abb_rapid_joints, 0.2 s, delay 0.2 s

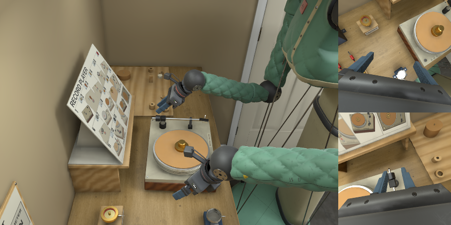R joints 3 -6 -30 111 -25 -80 30, 682 54 991, 66 -4 -75, -8 -100 -1, 36. L joints -2 92 -31 120 81 -31 -14, 565 515 1050, 37 -33 -86, -67 -75 0, 110. Torso joints 943. Base. Camera 640 1101 1790, 0 -79 -62, -100 -3 4
T_ROB_R: MoveAbsJ [3.4,-5.8,-30.2,110.7,-24.8,-80.0,30.3], vmax, fine, tool0;
T_ROB_R: g_MoveTo 36.1;
T_ROB_L: MoveAbsJ [-2.3,91.7,-30.7,119.5,81.2,-31.1,-13.8], vmax, fine, tool0;
T_ROB_L: g_MoveTo 110.0;
Set_torso [943.5];
Set_base [0.0,0.0,0.0];

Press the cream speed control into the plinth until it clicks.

T_ROB_R: MoveAbsJ [1.6,-3.9,-22.9,112.9,-24.6,-81.7,33.4], vmax, fine, tool0;
T_ROB_R: g_MoveTo 39.6;
Set_base [0.0,0.1,0.0];
